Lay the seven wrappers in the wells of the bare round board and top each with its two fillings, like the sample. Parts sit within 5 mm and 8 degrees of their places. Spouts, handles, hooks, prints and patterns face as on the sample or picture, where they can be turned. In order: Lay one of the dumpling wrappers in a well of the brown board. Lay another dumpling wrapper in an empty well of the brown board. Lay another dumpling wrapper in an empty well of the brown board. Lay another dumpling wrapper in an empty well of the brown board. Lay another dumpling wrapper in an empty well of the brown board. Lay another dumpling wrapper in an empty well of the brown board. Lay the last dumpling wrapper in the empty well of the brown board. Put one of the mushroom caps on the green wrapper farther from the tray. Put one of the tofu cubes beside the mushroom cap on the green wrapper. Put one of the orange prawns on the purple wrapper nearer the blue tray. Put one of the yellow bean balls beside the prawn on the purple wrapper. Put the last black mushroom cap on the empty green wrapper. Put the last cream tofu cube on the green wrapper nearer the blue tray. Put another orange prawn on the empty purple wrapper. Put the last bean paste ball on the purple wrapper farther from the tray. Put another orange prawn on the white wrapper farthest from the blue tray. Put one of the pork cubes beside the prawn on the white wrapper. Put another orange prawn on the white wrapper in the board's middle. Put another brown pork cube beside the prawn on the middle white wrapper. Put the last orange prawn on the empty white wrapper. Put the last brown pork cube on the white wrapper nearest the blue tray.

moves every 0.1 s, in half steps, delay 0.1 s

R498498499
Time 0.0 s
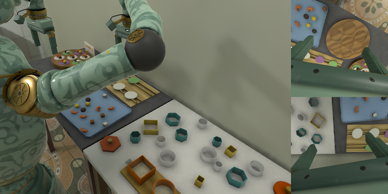C535 R492585430500600501419500558110e503545360 L400592457500600500419500559110e338535494

L500498507500498500500
L500498520500492500500
R500500500 L502498534500486500500
L504498548500480500500
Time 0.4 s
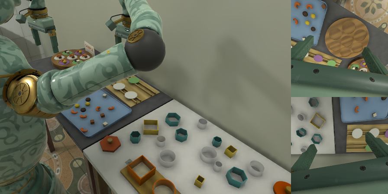C535 R492585430500600501419500558110e503545360 L400592461499600500416500554110e337536495

L504498561500476500500
L506498572501474498500
L507498580501474498500
L508496589500472500500
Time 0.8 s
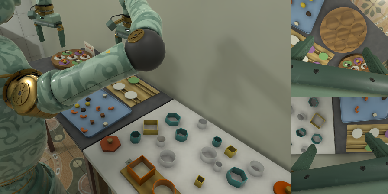C535 R492585430500600501419500558110e503545360 L402592476500600500407500538110e332538497

L508496592500472500500
L507498590503472500500
L506498585503474500500
L506498575501476498500
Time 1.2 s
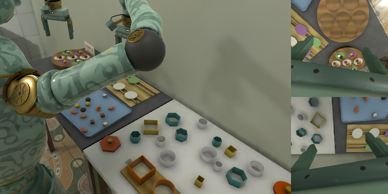C535 R492585430500600501419500558110e503545360 L404591496500600499402500518110e332541498

L505498559501480498500
L505498544502486501500
L502498524502492501500
L501500508
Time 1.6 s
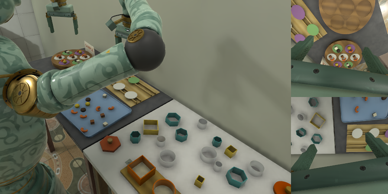C535 R492585430500600500419500558110e503545360 L405591506500600499400500506110e333542499

hold
hold
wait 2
L498498499
L500496497
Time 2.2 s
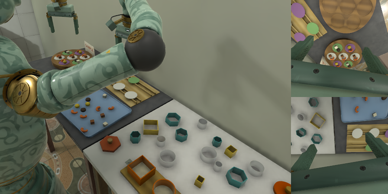C535 R492585430500600500419500558110e503545360 L405592506500600500400500506110e333542499

hold
L498498499
hold
hold
R513498492500508500500 L507508500500514500462
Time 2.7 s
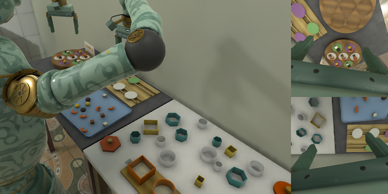C535 R492585430500600500419500558110e503545360 L405591506500600500400500506110e333542499

R531498483500520500500 L516518505500530500500
R549500475500530500500 L526530509500548500500
R565500471500540500500 L532540511501562498500
R578500464500546500500 L539550515501574498500
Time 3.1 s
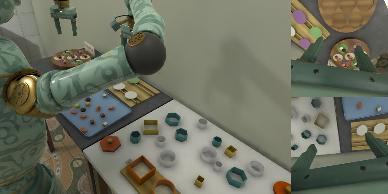C535 R500585426500600500430500571110e504547355 L409596507500600500406500533072e338548503

R590500458500550500500 L544556518500582500500
R601500453498552499500 L547564518500584500500
R603498450498554499500e506520479 L548570519503584500500
R595498454498550499500 L548572519503584500500
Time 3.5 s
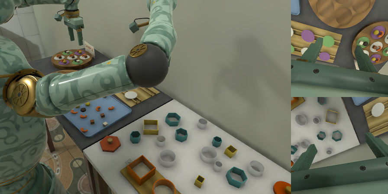C535 R520585417500600500461500592110e505551348 L419609511500600499441500581072e348562507

R583500460498544499500 L547574518501586498500
R565500471498534499500 L545576517500586500500
R544498478500522497500 L542576517501586498500
R522498487500510497500 L541576516501586498500
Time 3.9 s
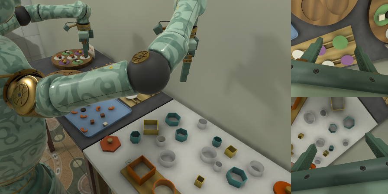C535 R536585409499600500490500599110e505552348 L429625515500600499501501600072e359579507

R506498495 L536578515501584498500
L532572511501578498500
L527562511501568498500
L520546507503552500500
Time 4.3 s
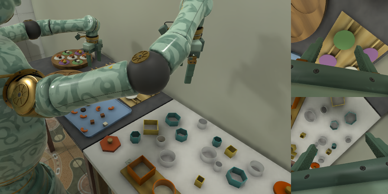C535 R538585408500600500493500600110e505552348 L437641518500600499558501581072e367592504

L512532504503536500500
L506514502501518498500
L502504501
L500498500501500498500
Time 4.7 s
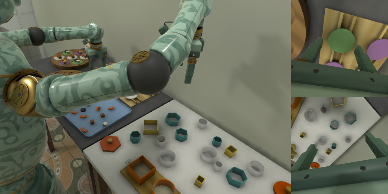C535 R538585408500600500492500600110e505552348 L439647519500600500575500566072e369595502

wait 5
R498498499
hold
hold
L500510503
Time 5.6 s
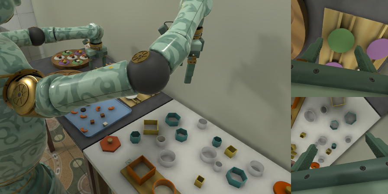C535 R538585408500600500492500600110e505552348 L439647519500600500575500567072e369595502

L504522505
L502528504
L500524500
L498516499
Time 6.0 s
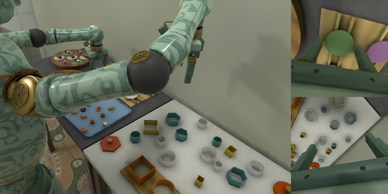C535 R538585408500600500492500600110e505552348 L440652520500600500575500566072e370598501

L498510499
L500506500
hold
hold
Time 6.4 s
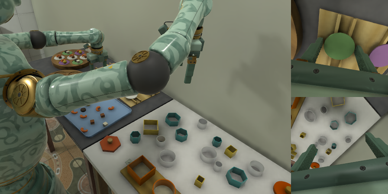C535 R538585408500600500492500600110e505552348 L440654520500600500575500567072e370599501

L498498499500500500486
hold
hold
hold
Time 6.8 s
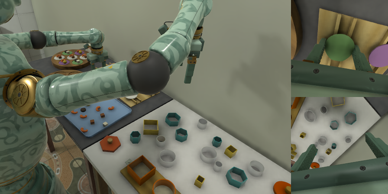C535 R538585408500600500492500600110e505552348 L440654520500600500575500567058e370599501

hold
hold
L498496499
L498492499
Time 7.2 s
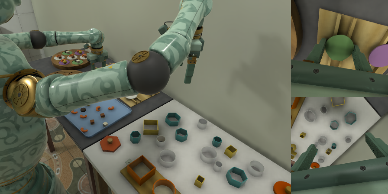C535 R538585408500600500492500600110e505552348 L440654520500600500575500567058e370599501

L500490500
L500492500
hold
hold
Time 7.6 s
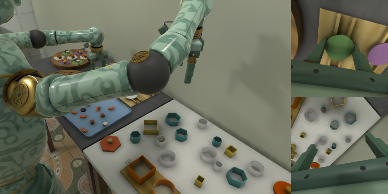C535 R538585408500600500492500600110e505552348 L440653520500600500575500567058e370598501

L498498499
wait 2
L500494500
L498488499
L495482496
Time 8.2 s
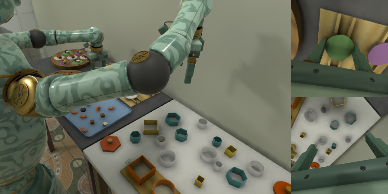C535 R538585408500600500492500600110e505552348 L440652520500600500575500567058e370598501

L492478494
L484478491
L475482486
L461488478
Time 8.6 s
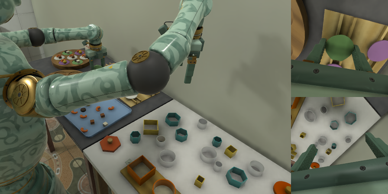C535 R538585408500600500492500600110e505552348 L437648518500600500575500567058e365596504

L447492470
L432496461
L418500453
L407500444e409506514
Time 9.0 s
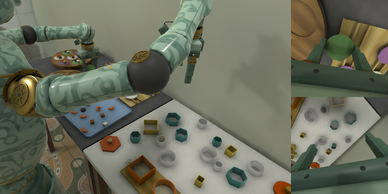C535 R538585408500600500492500600110e505552348 L425646512501600501575499567058e350596508

L399500441
L396500439
L396500439
L402500441
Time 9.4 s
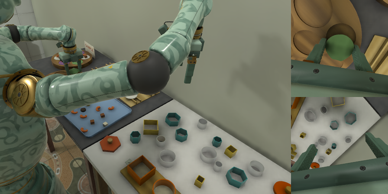C535 R538585408500600500492500600110e505552348 L403646499501600501575499567058e329596509

L412500448
L425500456
L439500464
L455500473
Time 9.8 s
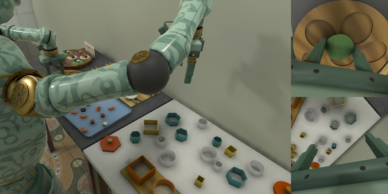C535 R538585408500600500492500600110e505552348 L386646489501600500575499567058e314594507

L469500481
L480500487
L488500493
L495500496
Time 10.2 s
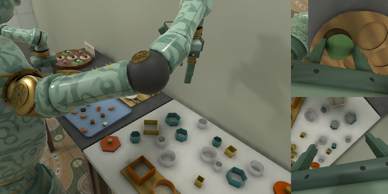C535 R538585408500600500492500600110e505552348 L380646485500600500575500567058e310594505

hold
hold
hold
L500504497
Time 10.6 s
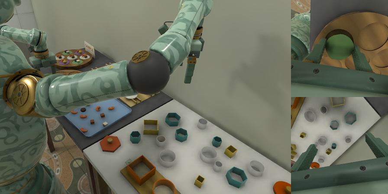C535 R538585408500600500492500600110e505552348 L379646485500600500575500567058e310594505

L501508496502502501500
L501510496
L501510498500500500500
L500508500
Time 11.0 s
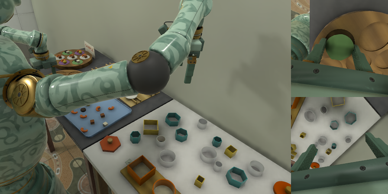C535 R538585408500600500492500600110e505552348 L380649484500600500575500566058e311595505

L500504500500500500504
L498502499
L498500499500500500504
hold
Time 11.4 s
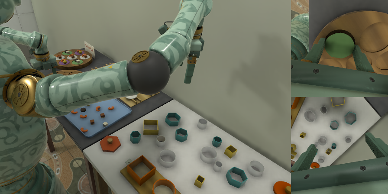C535 R538585408500600500492500600110e505552348 L379649484500600500575500566066e311595505

L500498500500500500506
hold
hold
hold
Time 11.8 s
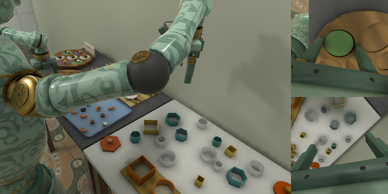C535 R538585408500600500492500600110e505552348 L380649484500600500575500566072e311595505

L504486501
L516476502
L541480509
L566490512
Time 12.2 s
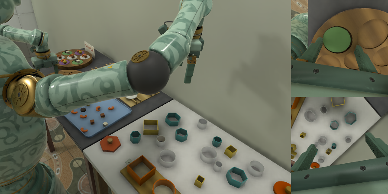C535 R538585408500600500492500600110e505552348 L384646485500600500575500566072e315594507

L589496518
L603498520
L613498523
L619498525
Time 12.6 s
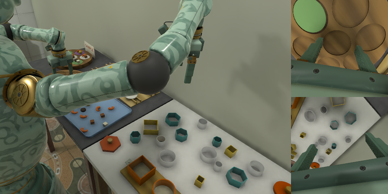C535 R538585408500600500492500600110e505552348 L405646490499600500575501566072e336594510

L623500526e612512488
L623500526e611512479
L623498526e610508471
L622498525
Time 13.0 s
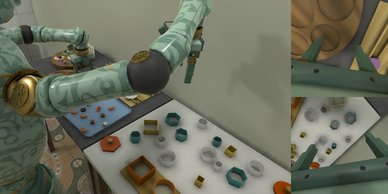C535 R538585408500600500492500600110e505552348 L432646496499600499575502566072e361596505

L609500522
L594502519
L572506514
L550506510
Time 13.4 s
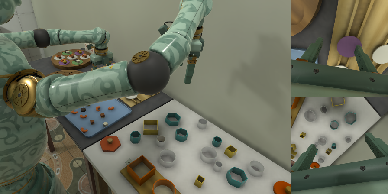C535 R538585408500600500492500600110e505552348 L453646499499600499575502566072e381595495

L525504507
L508500503
hold
hold
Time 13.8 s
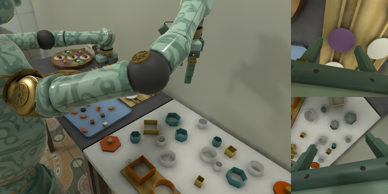C535 R538585408500600500492500600110e505552348 L456647500499600500575500566072e384595493

L500512503
L502524507501498498500
L501528506
L499524502
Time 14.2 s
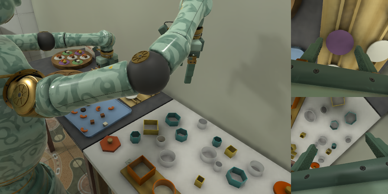C535 R538585408500600500492500600110e505552348 L456651501500600500574500567072e385598492

L498518499
L500510497
L500506500
hold
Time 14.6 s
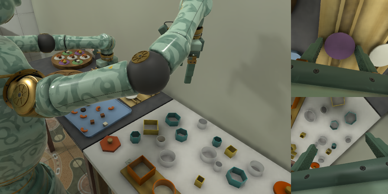C535 R538585408500600500492500600110e505552348 L456654501500600500575500567072e385599492

hold
L498498499500500500486
hold
hold
hold
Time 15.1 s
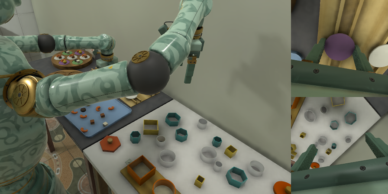C535 R538585408500600500492500600110e505552348 L456654501500600500575500567058e385599492

hold
hold
L498492499
L498484499
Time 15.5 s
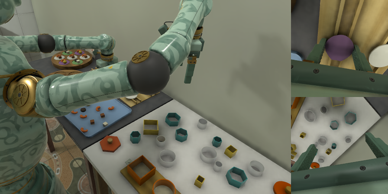C535 R538585408500600500492500600110e505552348 L456654501500600500575500567058e384599492

L495476496
L490472493
L481472485
L469476479
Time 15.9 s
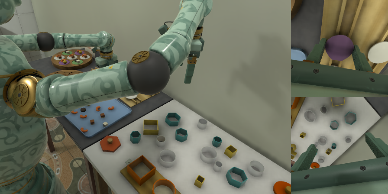C535 R538585408500600500492500600110e505552348 L455649500500600501575499567058e382597494

L450482467
L434490455
L418496443
L408498435
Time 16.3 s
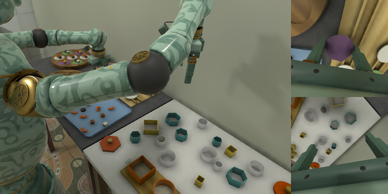C535 R538585408500600500492500600110e505552348 L443646492501600501575499567058e369596502

L404498432
L402500433
L412500441
L424500447
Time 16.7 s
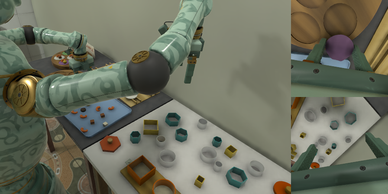C535 R538585408500600500492500600110e505552348 L423646479501600501575499567058e355595507

L441500458
L459500471
L476500482
L486500489
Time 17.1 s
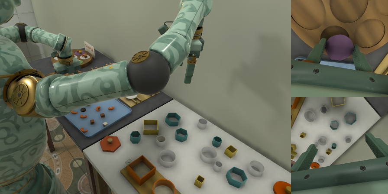C535 R538585408500600500492500600110e505552348 L412646471501600501575499567058e350593509

hold
hold
hold
hold
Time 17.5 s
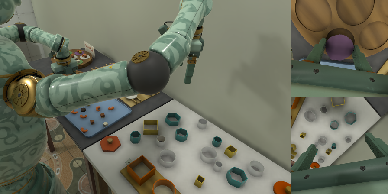C535 R538585408500600500492500600110e505552348 L410646470500600500575500567058e349593509

L500504500500502500500e500512497
L500510500
L500514500
L498512499
